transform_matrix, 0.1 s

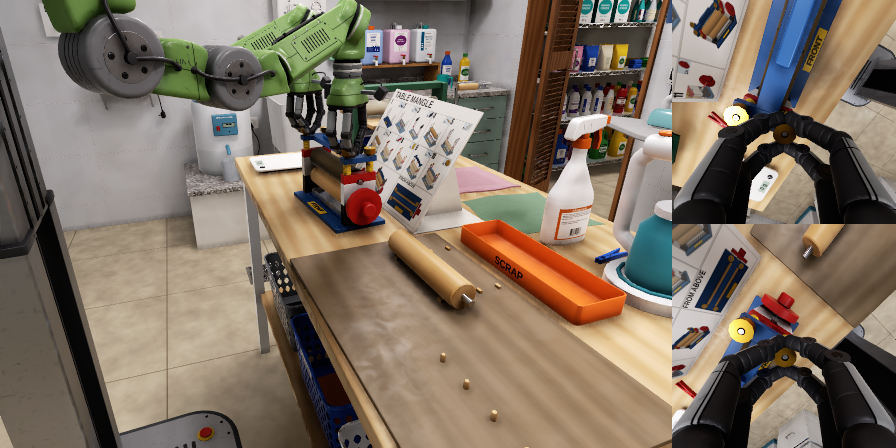R 529 12 193, 0 0 -100, -79 -61 0, 0, tips 19 -5 146, 18 7 147, -18 5 145, -18 -4 145. L 520 262 191, 0 0 -100, -93 -37 0, 0, tips 19 7 146, 18 -6 146, -18 -3 145, -18 3 145. Base. Camera 140 -877 443, 34 85 -40, 92 -38 -1
right matrix: 0.607 -0.794 -0.005 0.529 -0.794 -0.607 0.000 0.012 -0.003 0.004 -1.000 0.193; gripper: 0.000; thumb: 0.019 -0.005 0.146; index: 0.018 0.007 0.147; middle: -0.018 0.005 0.145; ring: -0.018 -0.004 0.145
left matrix: 0.370 -0.929 -0.001 0.520 -0.929 -0.370 -0.002 0.262 0.002 0.002 -1.000 0.191; gripper: 0.000; thumb: 0.019 0.007 0.146; index: 0.018 -0.006 0.146; middle: -0.018 -0.003 0.145; ring: -0.018 0.003 0.145
base: 0.000 0.000 0.000

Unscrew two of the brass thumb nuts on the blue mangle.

right matrix: 0.155 -0.988 -0.005 0.530 -0.988 -0.155 0.002 0.011 -0.002 0.005 -1.000 0.193; gripper: 0.012; thumb: 0.018 -0.014 0.146; index: 0.018 0.014 0.146; middle: -0.018 0.016 0.146; ring: -0.018 -0.016 0.147
left matrix: -0.119 -0.993 -0.003 0.520 -0.993 0.119 -0.003 0.261 0.003 0.003 -1.000 0.191; gripper: 0.012; thumb: 0.019 0.014 0.147; index: 0.018 -0.014 0.147; middle: -0.018 -0.015 0.147; ring: -0.018 0.015 0.146
